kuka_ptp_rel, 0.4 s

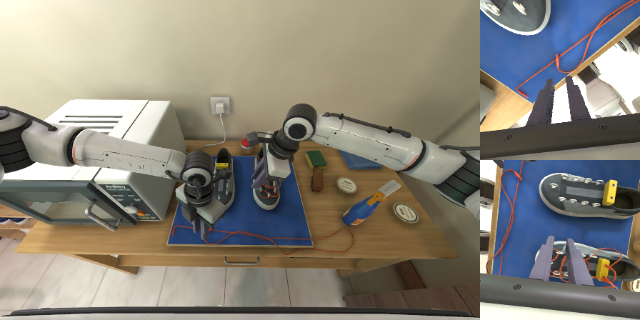R joints 70 33 -78 103 76 -78 -22, 459 -52 150, 8 28 -96, 100 -2 8, 22. L joints 87 27 -113 111 -92 76 48, 323 120 77, -17 12 -98, -58 -81 0, 22. Torso joints 362. Base. Head 0 49. Camera 148 0 609, 66 0 -75, 0 -100 0

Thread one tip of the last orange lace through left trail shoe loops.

R: PTP_REL {A1 -0.01, A2 0.05, A3 0.00, A4 0.06, A5 -0.01, A6 0.02, A7 0.01}
L: PTP_REL {A1 -3.93, A2 -0.75, A3 -0.68, A4 -4.31, A5 -2.01, A6 -3.12, A7 7.65}
L: GRIP(16.8)
